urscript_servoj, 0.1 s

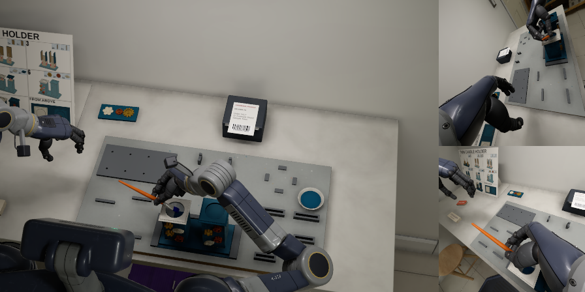R joints 43 71 -63 111 84 -80 64, 411 -23 184, -38 57 -73, 92 27 -28, 3, tips 16 37 124, 24 56 127, 6 54 124, -10 42 57, -20 38 53. L joints 56 78 -49 92 92 -96 -22, 483 241 222, 1 0 -100, -58 82 0, 60, tips 14 -9 124, 24 -84 125, 6 -84 125, -10 -40 66, -21 -39 60. Torso joints 487. Base. Camera -415 -357 1621, 57 12 -81, 18 -98 -2
servoj([0.7466, 1.2325, -1.0992, 1.9300, 1.4730, -1.3934, 1.1149]) # right
rq_move(248) # right
set_thumb([0.016, 0.037, 0.124]) # right
set_index([0.024, 0.056, 0.127]) # right
set_middle([0.006, 0.054, 0.124]) # right
set_ring([-0.010, 0.042, 0.057]) # right
set_little([-0.020, 0.038, 0.053]) # right
servoj([0.9731, 1.3603, -0.8589, 1.5990, 1.6099, -1.6746, -0.3844]) # left
rq_move(95) # left
set_thumb([0.014, -0.009, 0.124]) # left
set_index([0.024, -0.084, 0.125]) # left
set_middle([0.006, -0.084, 0.125]) # left
set_ring([-0.010, -0.040, 0.066]) # left
set_little([-0.021, -0.039, 0.060]) # left
set_torso([0.487])
set_base([0.000, 0.000, 0.0000])

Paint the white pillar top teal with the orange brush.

servoj([0.7341, 1.2443, -1.1069, 1.8978, 1.4756, -1.3776, 1.0998]) # right
rq_move(255) # right
set_thumb([0.021, 0.078, 0.100]) # right
set_index([0.019, 0.034, 0.116]) # right
set_middle([0.005, 0.037, 0.114]) # right
set_ring([-0.011, 0.042, 0.056]) # right
set_little([-0.019, 0.038, 0.054]) # right
servoj([0.9736, 1.3591, -0.8596, 1.5996, 1.6094, -1.6741, -0.3848]) # left
rq_move(96) # left
set_thumb([0.015, -0.009, 0.124]) # left
set_ring([-0.010, -0.041, 0.065]) # left
set_base([0.000, 0.000, 0.0003])
